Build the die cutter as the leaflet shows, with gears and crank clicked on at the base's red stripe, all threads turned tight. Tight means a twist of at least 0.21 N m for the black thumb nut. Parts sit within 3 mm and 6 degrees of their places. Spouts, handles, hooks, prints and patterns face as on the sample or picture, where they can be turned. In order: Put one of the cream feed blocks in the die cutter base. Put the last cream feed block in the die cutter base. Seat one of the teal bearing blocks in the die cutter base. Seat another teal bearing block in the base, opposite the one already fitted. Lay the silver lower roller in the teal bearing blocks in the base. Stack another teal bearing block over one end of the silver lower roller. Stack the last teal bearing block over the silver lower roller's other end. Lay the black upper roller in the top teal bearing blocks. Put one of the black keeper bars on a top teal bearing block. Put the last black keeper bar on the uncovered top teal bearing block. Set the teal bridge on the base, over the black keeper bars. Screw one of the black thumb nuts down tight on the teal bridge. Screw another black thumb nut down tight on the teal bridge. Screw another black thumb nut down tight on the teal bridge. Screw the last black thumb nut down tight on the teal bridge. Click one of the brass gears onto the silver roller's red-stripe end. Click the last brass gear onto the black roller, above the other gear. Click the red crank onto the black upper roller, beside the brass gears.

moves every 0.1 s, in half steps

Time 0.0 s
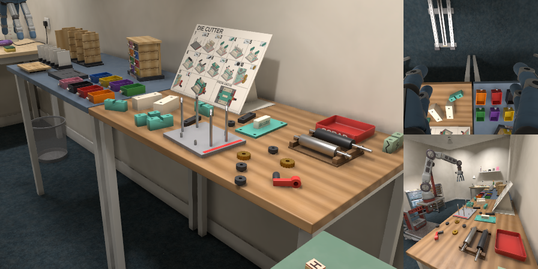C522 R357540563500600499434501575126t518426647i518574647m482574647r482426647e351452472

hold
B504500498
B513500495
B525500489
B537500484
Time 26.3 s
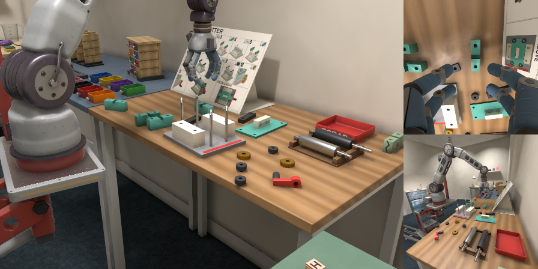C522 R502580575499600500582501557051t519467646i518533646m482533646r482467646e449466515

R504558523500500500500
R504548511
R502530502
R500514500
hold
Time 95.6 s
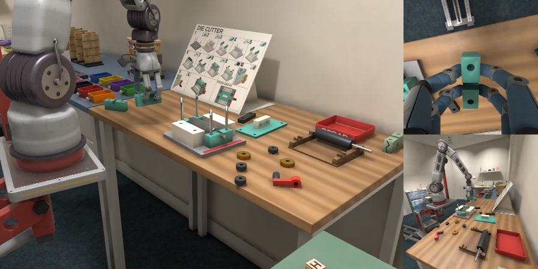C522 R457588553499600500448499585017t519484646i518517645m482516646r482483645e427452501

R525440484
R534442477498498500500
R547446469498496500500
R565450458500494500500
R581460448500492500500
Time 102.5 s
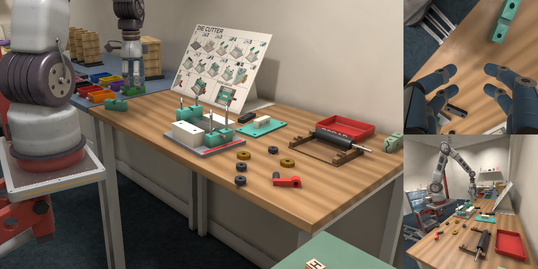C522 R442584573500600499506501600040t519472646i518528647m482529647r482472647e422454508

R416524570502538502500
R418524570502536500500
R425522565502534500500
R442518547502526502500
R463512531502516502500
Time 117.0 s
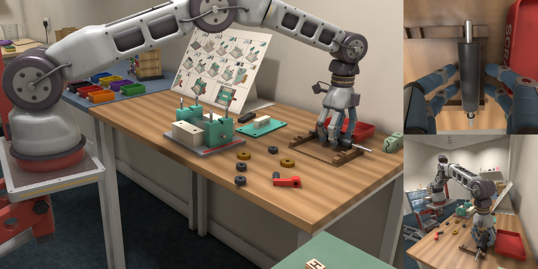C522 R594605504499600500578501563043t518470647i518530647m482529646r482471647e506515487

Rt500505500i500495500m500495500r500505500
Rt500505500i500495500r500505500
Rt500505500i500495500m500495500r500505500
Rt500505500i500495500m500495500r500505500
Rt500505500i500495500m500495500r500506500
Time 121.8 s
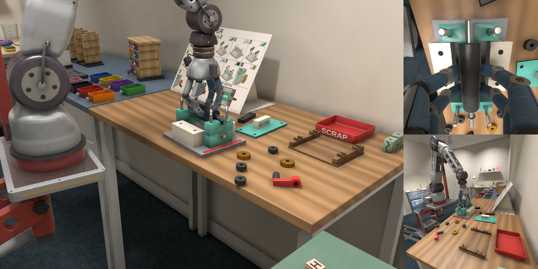C522 R502588517499600500580501560024t518479646i518520646m482520646r482479646e446454488

R500508500
R500506500
R500506500
R500508500
R500508500
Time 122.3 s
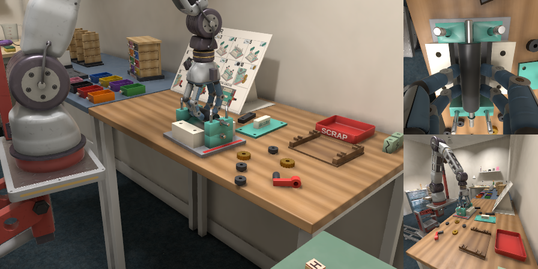C522 R502590517499600500580501560024t518479646i518520646m482520646r482479646e448455489

R500506500
R500504500
hold
R500498500
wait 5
Rt500532483i500456472m500457473r500544474
Rt500517494i500476490m500477490r500524491
Rt500499500i500499500m500499500r500501500
Ri500501500m500501500r500499500
hold
Rt500500499
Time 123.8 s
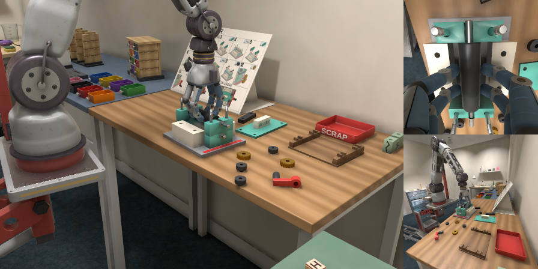C522 R502591517499600500580501560030t518477646i518522647m482522646r482477646e448455489

Rt500499500i500500499m500500499r500500499
R500498500t500495500i500505500m500505500r500496500
R500494500t500493500i500508500m500508500r500494500
R500482500t500495500
R498466502t500499500i500503500m500503500
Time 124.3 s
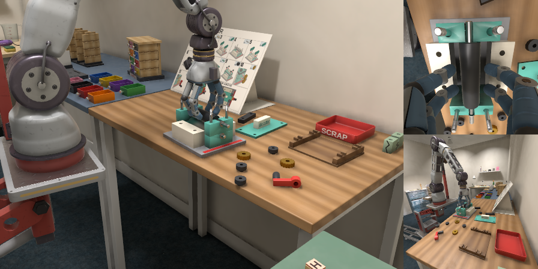C522 R502588517499600500580501560043t518470646i518529646m482529646r482471646e447455488

R496444512
R494430523500496500500
R491442531500482500500
R491462533500464500500
R491478531500448500500
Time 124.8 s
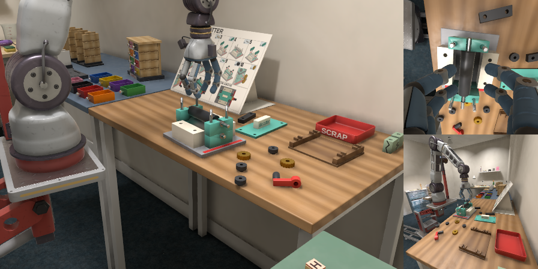C522 R500575524499600500567500574042t518471646i518529646m482529646r482471646e438451486

R494486527500438500500
R493492531500434500500
R490492535500434500500
R489492541500434500500
R489496543500432500500
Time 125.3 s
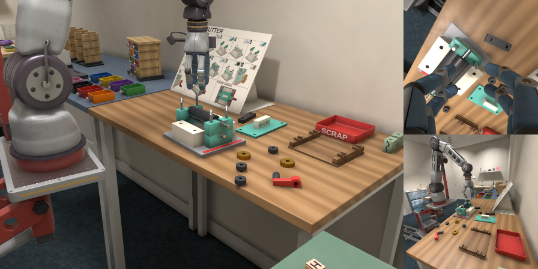C522 R497572534499600500511500599042t518471646i518529646m482529646r482471646e437451489

R489498545500432500500
R489498543500434500500
R490502539500434500500
R490506535500434500500
R493508531500434500500
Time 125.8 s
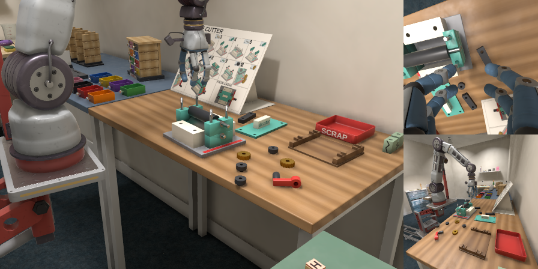C522 R495573544500600499451500587042t518471646i518529646m482529646r482471646e438453494

R494510527502434500500
R494512525502438500500
R492518525500446500500
R491538531500466500500
R492558535500488500500
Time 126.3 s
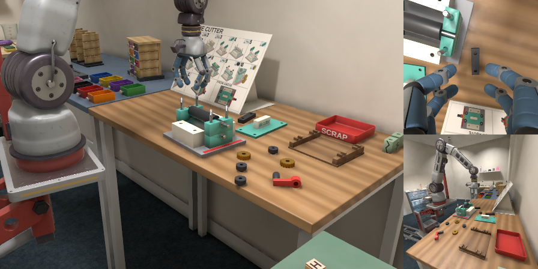C522 R493580552499600500418500557042t518471646i518529646m482529646r482471646e440455500

R493570529
R495572517
R499562508
R499544504
R498522500
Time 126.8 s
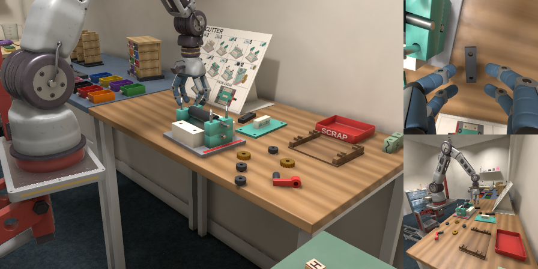C522 R492595555499600499418500557042t518471646i518529646m482529646r482471646e447462509

hold
hold
R502500500
hold
hold
R498510500t500502500i500497500m500498500r500503500
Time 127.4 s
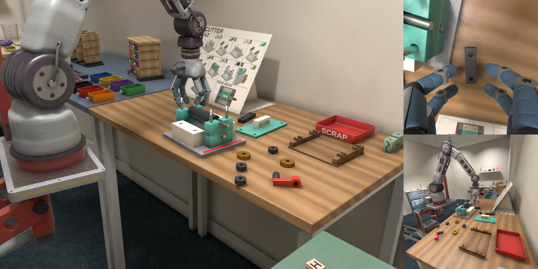C522 R492595555499600500418500557042t518471646i518529646m482529646r482471646e448462509

R498524500i500495500m500496500r500504500
R500538502t500514496i500479494m500480494r500520494
R500546502t500501500i500499500m500499500r500501500
R500546500t500503500i500495499m500495500r500505499
R500538500t500495502i500509503m500508503r500492503
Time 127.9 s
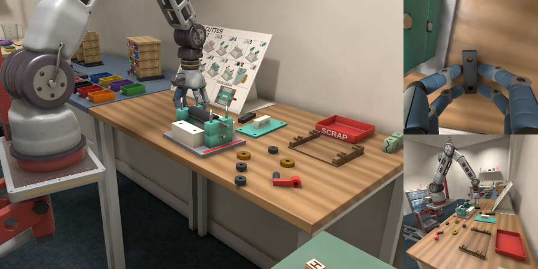C522 R491605555499600500418500557027t518477645i518520645m482521645r482479645e452467514

R500528500
R500518500t500497501
R500508500
R500502500
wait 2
Rt500503500i500497500m500497500r500503500
Rt500505500i500495500m500496500r500505500
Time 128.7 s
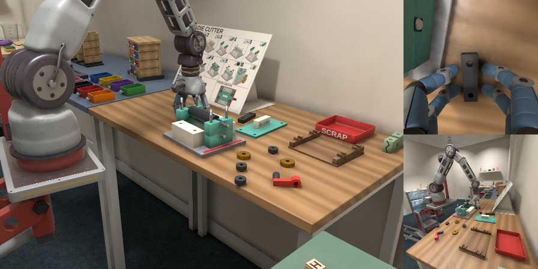C522 R491609555499600500418500557034t518475647i518525647m482525646r482475646e454469516

Rt500505500m500496500
Rt500505500i500495500m500496500r500505500
Rt500505500i500495500m500496500r500505500
Rt500505500i500495500m500496500
Rt500501500i500498500m500496500r500505500
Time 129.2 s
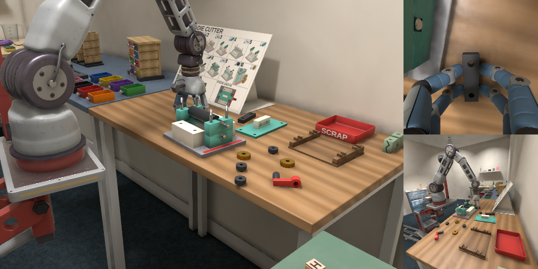C522 R491609555499600500418500557022t518482647i518520647m482520647r482482647e454469516

Rt500507498i500490497m500491497r500510497
Rt500520491i500471487m500472487r500528487
Rt500531482i500457473m500458473r500542473
R500494500t500533479i500454468m500455469r500545468
R500478500t500532480i500455469r500544469
R500458500m500456470r500543470
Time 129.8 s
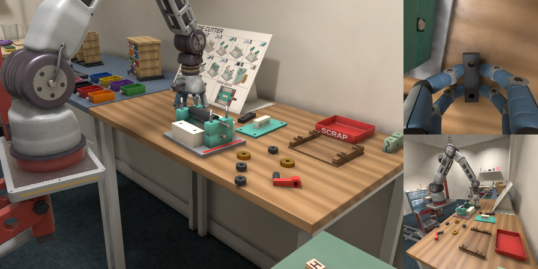C522 R491607555499600500418500557017t518485645i518518646m482518646r482485645e453468515

R500442498t500531481
R501434496
R499432494
R499434492
R500434488
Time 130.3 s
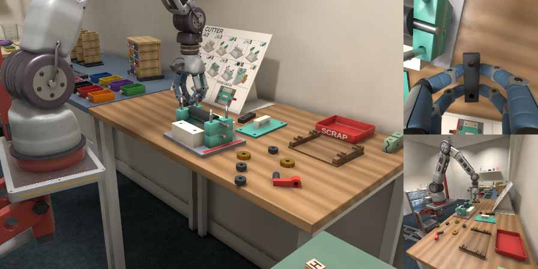C522 R491590554500600500418500557017t519485645i518518646m482518646r482485645e445460507

R501434480500504500500
R501432470500512500500
R499432453500522500500
R499436431500530502500
R501456419498534502500
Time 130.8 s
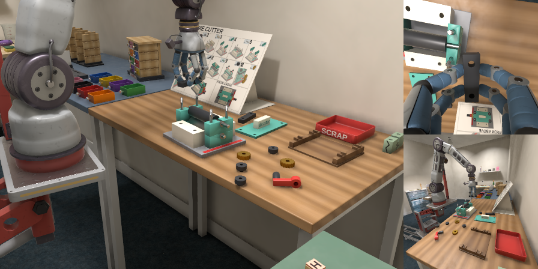C522 R491572543499600500427499569017t519485645i518518646m482518646r482485645e435452493

R500490423498532500500
R501518445500522500500
R500532474
R501530494498502500500
hold
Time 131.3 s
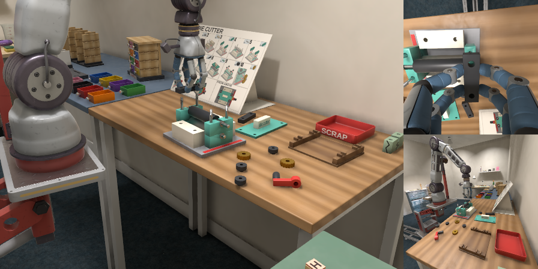C522 R491575531499600500440500580017t519485645i518518646m482518646r482485645e434451488

R500502500
hold
hold
R500502500
R500506500
R500510498502498502500
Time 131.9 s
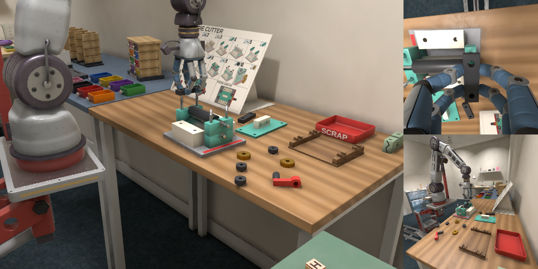C522 R491577531499600500439500580017t519485645i518518646m482518646r482485645e435451488

R500512498
R500512498
R500510500
R500510500
R500510500
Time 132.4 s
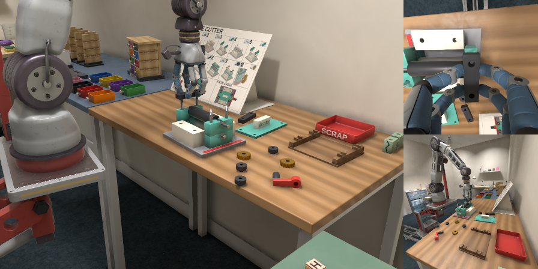C522 R491580531499600500439499579017t519485645i518518646m482518646r482485645e437451490

R500510500
R500510500
R500512500
R500512500
R500510500
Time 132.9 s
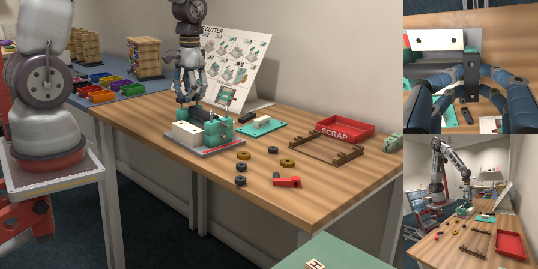C522 R492583531498600500439499579017t519485645i518518646m482517645r482485645e439452491

R500510500
R500512500
R500512500
R500510500
R500510500
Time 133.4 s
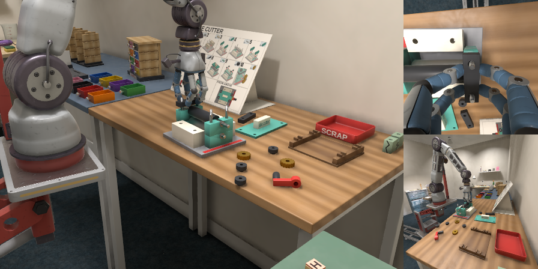C522 R491586531499600500439499579017t519485645i518518646m482517645r482485645e440453492

R500510500
R500510500
R500510500
R500510500
R500508500t500531482i500454468r500543471
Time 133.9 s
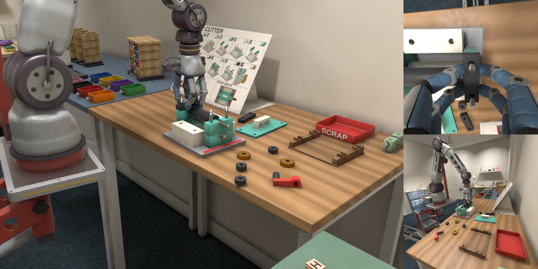C522 R491588531499600500439499579017t519485645i518518646m482518645r482485645e442454493

hold
R500500500
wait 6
R500500500t500516493i500473488m500474489r500524489
R500498500t500501500i500499500m500499500r500501500
Rt500499500i500500501m500500501r500500501
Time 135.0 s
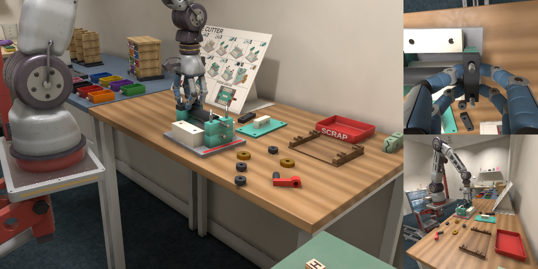C522 R491588531499600500439499579019t519484646i518519646m482518646r482484646e442454493

Ri500501500m500500499r500500499
Rt500500499m500500499r500500499
Rt500499499i500500499r500500499
Rt500495500i500503499m500503500r500496500
R500496500t500489500i500508499m500509500r500490500
